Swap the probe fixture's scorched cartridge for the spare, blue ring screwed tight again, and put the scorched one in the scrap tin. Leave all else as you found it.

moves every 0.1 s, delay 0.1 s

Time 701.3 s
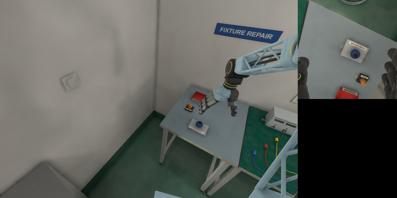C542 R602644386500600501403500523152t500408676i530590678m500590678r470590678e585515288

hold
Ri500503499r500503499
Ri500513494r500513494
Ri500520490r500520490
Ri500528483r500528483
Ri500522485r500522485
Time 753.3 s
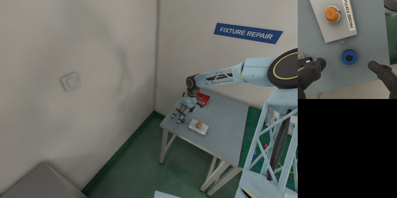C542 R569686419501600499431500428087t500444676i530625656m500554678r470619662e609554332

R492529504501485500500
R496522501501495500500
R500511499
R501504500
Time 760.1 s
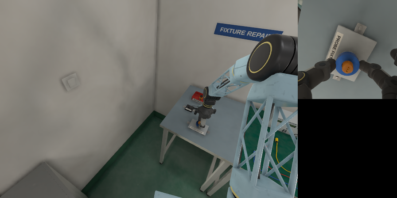C542 R595696404500600500533500594043t500466675i530594676m500532678r470607671e583539329

R501501499501552500500e479501505
R501501499501552500500
R501501499500552499500
R501501499500553499500
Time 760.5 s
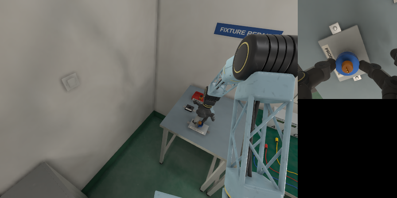C542 R594695404500600501590500543043t500466675i530594676m500532678r470607671e573539331

R501501499500553500500
R501501499500552500500
R501502499500552499500
R501501499500551499500
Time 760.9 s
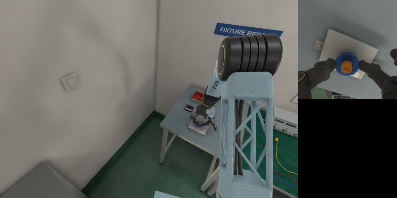C542 R594695404500600501594500465043t500465675i530594676m500531678r470607671e562540333

R501501500500550499500e477507507
R501501500500550499500
R501501500500550499500
R501501500500550500500
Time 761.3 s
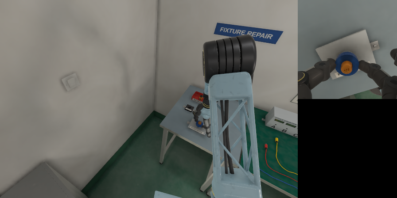C542 R594696404500600501543501410043t500465675i530594676m500531678r470607671e552543336

R502501500500549500500
R502501500500544500500
R501501500500537499500
R502501500499524499500
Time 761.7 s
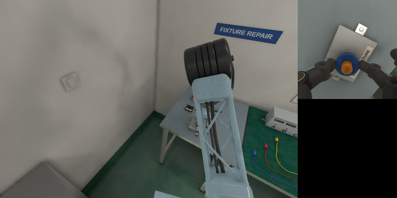C542 R595696404500600501466501406043t500466675i530594676m500532678r470607671e540548339

hold
R502501500500501500500
hold
R500500500500500500500
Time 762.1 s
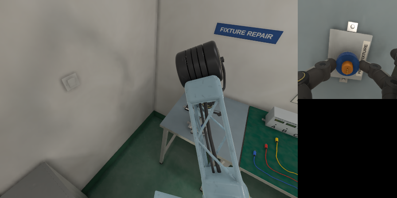C542 R594696404501600501453501412043t500466675i530594676m500532678r470607671e538549339

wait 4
R500500500
hold
Rm500480494r500499500
hold
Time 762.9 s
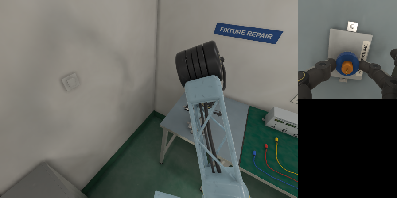C542 R594696404501600500453501412043t500466675i530594676m500532678r470607671e538549339

Rt500507499m500487497
R501501500500499500500t500501500m500498500r500501500
R502501500t500499500m500501500
R502501500500499500500
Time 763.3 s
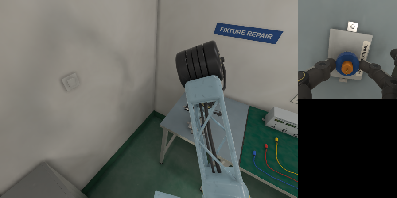C542 R594696404501600501453501412045t500465676i530594676m500533678r470607671e538549339

R501501499500497500500t500499500m500500499
R500501499500492500500t500499500m500500499
R500500500500483500500t500495500i500502499m500503500r500501499
R500500500499472500500t500493500i500514493m500506500r500506496
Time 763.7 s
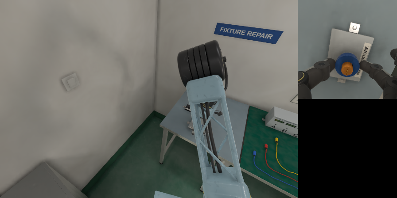C542 R595696404501600501462501408048t500464676i530594676m500535678r470607671e539548339

R500500500499463500500t500493500i500520489m500505500
R500500500500456501500t500497500i500517490m500503500r500515489
R500500500500452501500i500514490r500510492
R500500500500450500500i500511492
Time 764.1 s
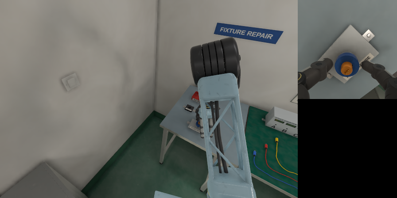C542 R595696404500600500520500402059t500458676i530613666m500540678r470615665e547545338

R499500500500450500500r500505496
R500499500500450501500i500506495r500506495
R500500499499449501500r500505496
R500500500500448500500r500505496
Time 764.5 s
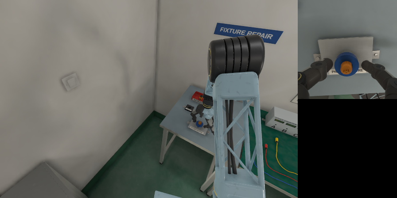C542 R595696404501600500582500443059t500458676i530623658m500540678r470620662e557542335

R499500500500448501500r500505496
R500499499500448501500
R501500500500449501500
R500500500500449500500
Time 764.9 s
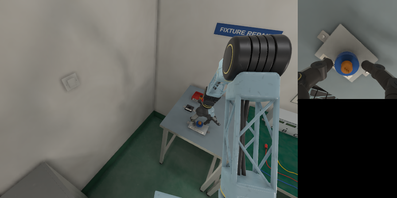C542 R595696404501600500596499528059t500458676i530624657m500540678r470624657e570540332

R500500500500448500500
R500500500499448500500
R500500500499449501500
R500500500500449501500
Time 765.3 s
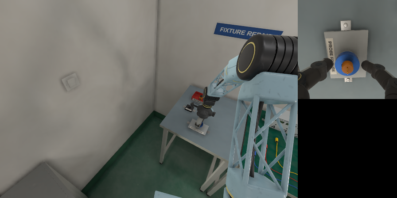C542 R595696404501600500556499583059t500458676i530624657m500540678r470625657e578539330

R500500500500448501500
R500500500500448500500
R500501500500448500500e528504494
R500501499499449501500
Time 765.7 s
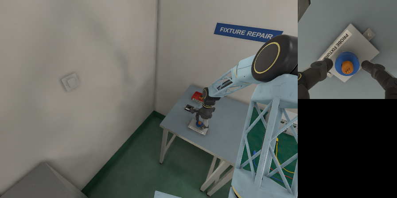C542 R595696404501600501470500596059t500458676i530624657m500540678r470625657e592540327

R501500500499449501500
R500500501500450500500
R499500500500450500500
R500500499500451501500
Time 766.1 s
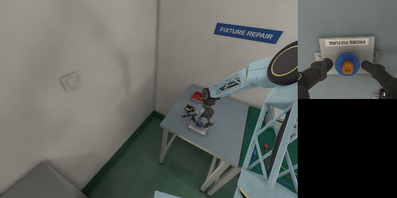C542 R595696404501600500417501556059t500458676i530624657m500540678r470625657e600543325

R501500500500451501500
R500500500500451500500
R499500500500451500500
R500500500500452500500
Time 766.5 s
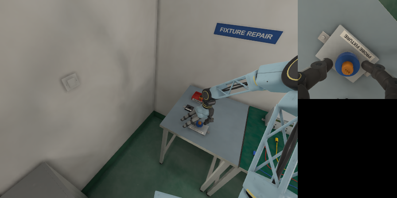C542 R595696404501600501403501475059t500458676i530624657m500540678r470625657e613547322

R501500500500453500500
R500501500499453500500e526515495
R499500500499453500500
R500500500500453501500
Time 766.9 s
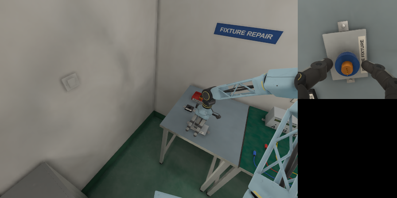C542 R595697404501600500437501423059t500458676i530624657m500540678r470625657e621551321

R499500500500454501500
R500500500500456500500
R500501500500461500500
R499500500500469500500
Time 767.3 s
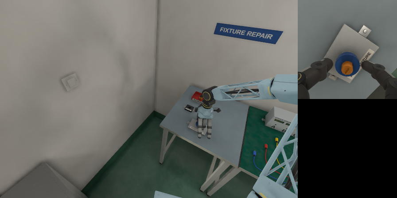C542 R595696404501600500506500400059t500458676i530624657m500540678r470625657e632559318

R500500500500483500500
hold
hold
hold
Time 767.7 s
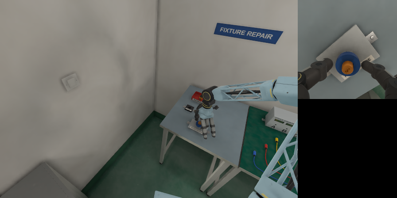C542 R595697404501600500521500402059t500458676i530624657m500540678r470625657e634561318

Rt500503500m500496500
R501500499500502500500t500507500m500493500
R501500499500507500500t500510500m500490500
R501500500500513500500t500507500m500494500
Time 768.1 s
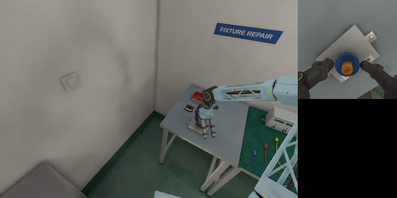C542 R595697404501600500519500402051t500461676i530624657m500535678r470625657e634560318

R500500500500524500500t500504499i500498502m500493498r500498502e492494502
R500500500500534500500t500509497i500495504m500484495r500494505
R500500500500541500500t500515495i500493506m500474491r500493506
R500500500500544500500t500516496i500492506r500493506
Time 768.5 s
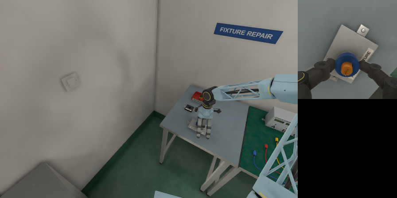C542 R595697404500600500478500402043t500465675i530622659m500532677r470621660e630557319

R500499500500546500500t500517496i500492506m500474492r500492506
R500499500500547499500i500492506r500492506
R500500500500547499500i500492505r500492506e479488505
R500499500500547500500i500492505r500492505
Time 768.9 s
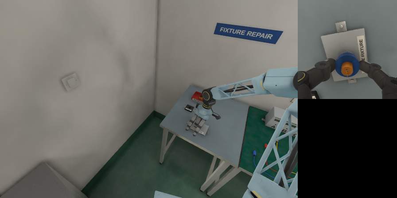C542 R595697404501600500415501447042t500466675i530611667m500531677r470612668e618550321

R501500500500548500500i500492505
R501500500500549499500i500492505r500497502
R500500500500549499500i500492504r500496502
R501500500500549500500i500491504m500473491
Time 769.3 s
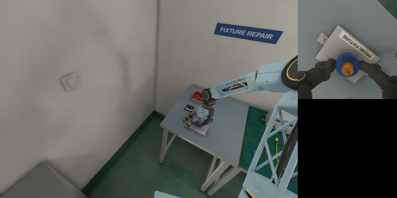C542 R595697404501600500400501509042t500466675i530603672m500532678r470606671e611546323

R501500500500549500500
R501500500500550499500i500496502r500497502
R501500500500550499500r500496502
R501500500500550499500
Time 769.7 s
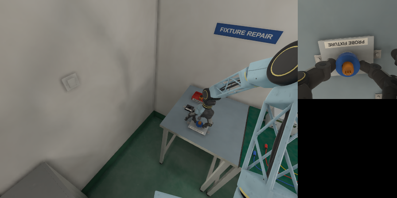C542 R595697404500600500441500580042t500466675i530595676m500532677r470600674e598542326

R501500500500551499500r500499500
R501500499500552499500r500499500
R502500499500552500500
R502500499500552500500r500497501
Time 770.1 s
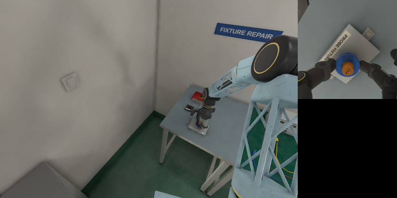C542 R595697404500600500505500600042t500466675i530595676m500532678r470598675e589540328

R502500499500552499500e477499505
R502500499500552499500
R502500499500552499500
R502500499500552500500
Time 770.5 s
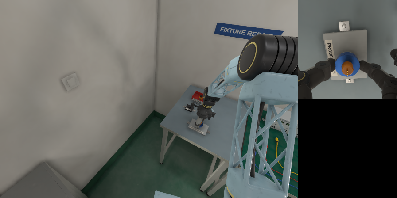C542 R595697404500600501574499567042t500466676i530595676m500531678r470595676e579539330

R502500499500552500500
R502500499500552499500
R501500499500552499500
R501500498500552499500m500475492r500499500
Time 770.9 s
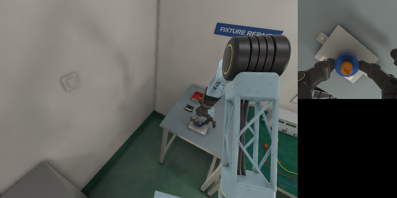C542 R595697404500600501600500494042t500465676i530595676m500530677r470595676e568540333

R502500499500552500500
R501500499500552500500
R501500499499552499500
R501500499499551499500
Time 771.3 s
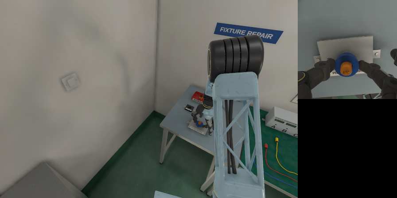C542 R595697404500600501566501425042t500465676i530595676m500530678r470594676e557542335

R501500499500550499500e478507506
R502500499500550499500
R502500500500549500500
R502500500500543500500
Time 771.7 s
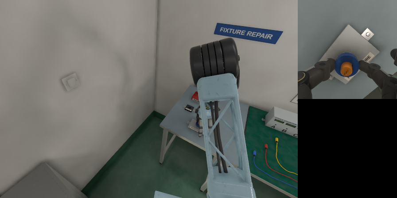C542 R595697404500600501487501401042t500466676i530595676m500531678r470594676e544547339

R502500500500536499500
R502500500500522499500
hold
R502500499500501500500
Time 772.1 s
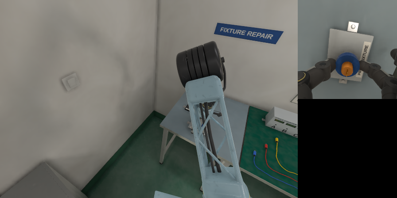C542 R595697404500600501453501412042t500466676i530595676m500532678r470594676e539549340

hold
R500500500500500500500
hold
hold
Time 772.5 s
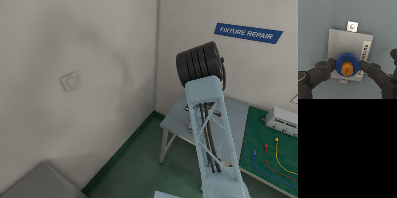C542 R594697404500600501452501412042t500466676i530595676m500532678r470594676e538549340

hold
R500500500500500500500
hold
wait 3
R501500499500498500500t500509498m500485496
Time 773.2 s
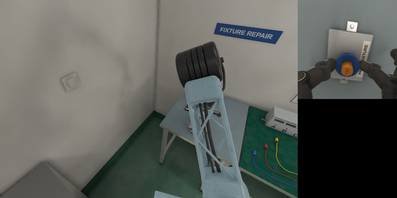C542 R594697404500600501451501413042t500466676i530595676m500532678r470594676e538549340

R502500499500497500500t500501500m500498500
R502500499500497500500t500499500m500501500
R502500499500497500500
R501500499500493500500t500499500
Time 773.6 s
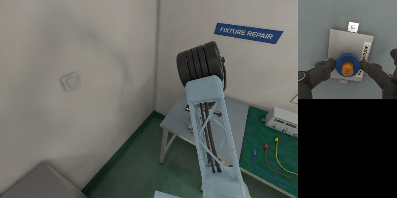C542 R595697404500600501454501411046t500465676i530595676m500534679r470594676e539549340

R500501499499486500500t500499500m500500499
R500501499499475500500t500495500i500502499m500503500r500502499
R500500500500465500500t500492500i500514492m500506500r500514493
R500500500500457500500t500492500i500520489r500517491
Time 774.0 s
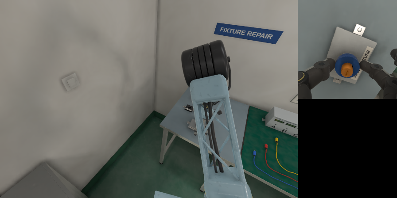C542 R595697404500600500480500402050t500462676i530596676m500536678r470595676e542548339

R499500499500452500500t500497500i500518489m500503500r500520488
R500500500500450500500i500513491r500517488
R500499500500450501500i500511492r500512491
R500500500499450501500r500508494
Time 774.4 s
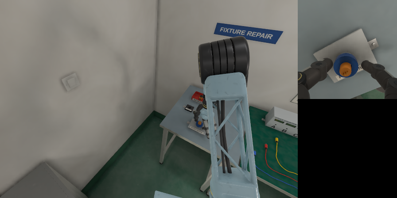C542 R595697404501600501558500419058t500458676i530619662m500540678r470620661e554543336

R500500500499450500500i500506496
R499500500500450500500r500502498
R500500500500449501500i500501499
R500500499500448501500
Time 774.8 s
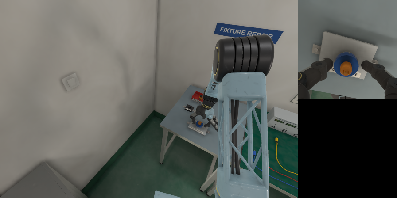C542 R595697404501600500596499473058t500458676i530624658m500540678r470624658e561541335

R500499500500448501500
R499499500500448501500i500502498
R500500500500448500500
R500501500500448500500
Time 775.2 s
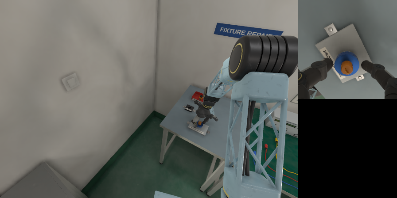C542 R595697404501600501587499550058t500458676i530623659m500540678r470624657e573540332

R500500500499448501500
R501500500499448501500i500503497
R500500500500448500500
R499500499500448500500
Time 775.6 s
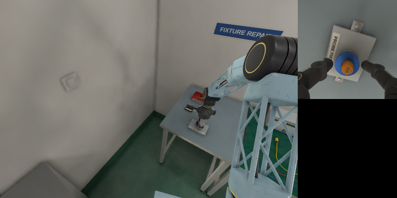C542 R595697404501600500525500597058t500458676i530623659m500540678r470624657e583540330

R500500500500448501500e529504493
R501500500499448501500
R501500500499449500500
R499499500500450500500
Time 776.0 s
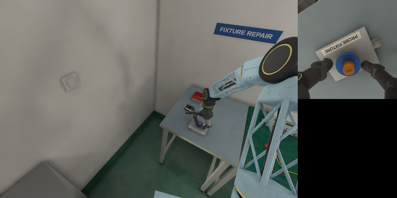C542 R595697404501600500440501580058t500458676i530622659m500540678r470624657e597542326

R499500500500450501500
R500500499500450501500
R500500500500451500500
R500500500500451500500e527511494
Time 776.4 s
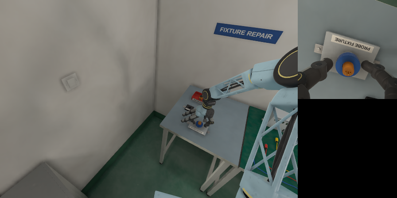C542 R595697404501600501401501517058t500458676i530622659m500540678r470624657e607545324

R500500500499451501500
R501500501500451501500
R499500500500452500500
R499500500500453500500
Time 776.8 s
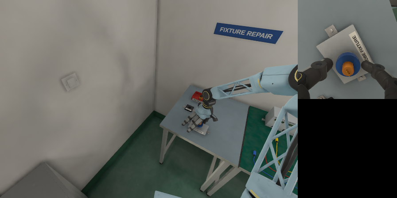C542 R595697404500600500411501454058t500458676i530622659m500540678r470624657e616549322

R500500500500453500500
R501500500500453500500
R499500500500454500500
R500500500500456500500
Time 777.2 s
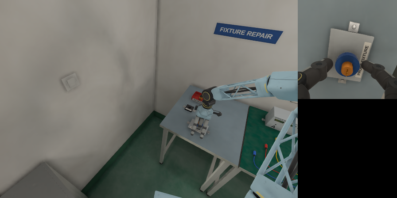C542 R595697404501600500464501407058t500458676i530622659m500540678r470624657e626554320

R500501500500461501500e521516496
R500500500500470501500
R500500500500484500500
hold
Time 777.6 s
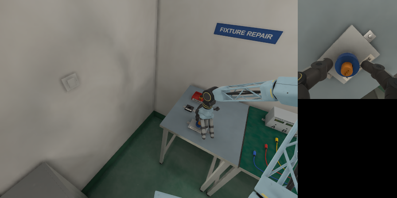C542 R595697404500600501515500401058t500458676i530622659m500540678r470624657e633560318

hold
hold
R500500500500501500500t500503500i500502498m500497500
R499501500500502500500t500506500m500494500
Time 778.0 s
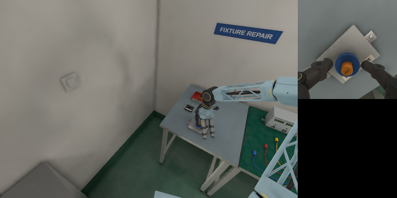C542 R595697404501600501516500401058t500458676i530622659m500540678r470624657e634561318

R500501500500507500500t500509500m500491500
R500500500500513500500t500511500i500503497m500490500
R499499500500524500500t500507499i500502498m500490498r500498502
R500499500500534500500t500513496i500499501m500478493r500494505
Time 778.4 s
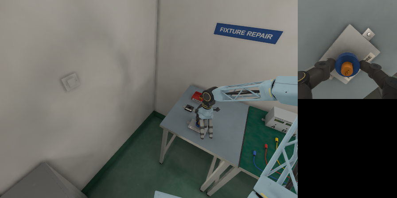C542 R595697404500600501501501400044t500465676i530621660m500533679r470624657e632560318

R500500500500541500500t500522492i500496503m500465486r500493506e484488503
R500500500500544500500t500523491i500493505m500463484r500492506
R500499500500546500500t500526491i500492506m500461484r500492506
R500499500500547500500i500492506r500492506
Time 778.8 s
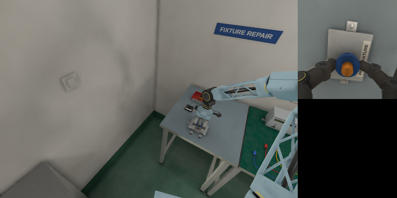C542 R595698404500600500442500418041t500467675i530615665m500532678r470617663e625554320

R500499500500547500500i500492505r500492505
R500499500500547499500i500493505r500492505
R500499500500547499500i500495503r500492505
R500499500500548500500i500495503r500492505e479490504
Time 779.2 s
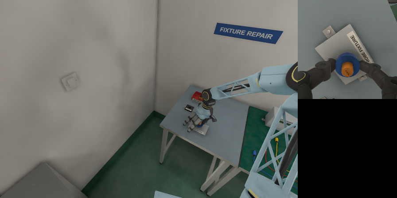C542 R595698404501600500403501476041t500467675i530607671m500531678r470607670e615549322

R500499499500549500500i500499500r500492505
R500499500500549499500i500498501r500493504
R500499500500549499500t500525492i500498501
R500499500500550500500i500496502r500498501
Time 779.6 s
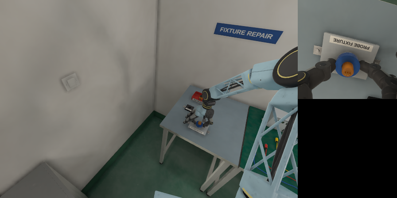C542 R595698404500600500417500556041t500467675i530603673m500532678r470598676e602544325

R501499499500551500500
R501499499500551499500
R501499500500551499500i500497501r500499500
R501499500500552499500
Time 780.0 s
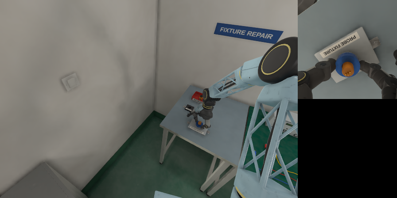C542 R595698404500600501471500596041t500467676i530600674m500532678r470597676e594542327

R501499500500552499500e478497505
R501499499500552500500i500497501r500498500
R501499499500552500500
R501499499500551499500
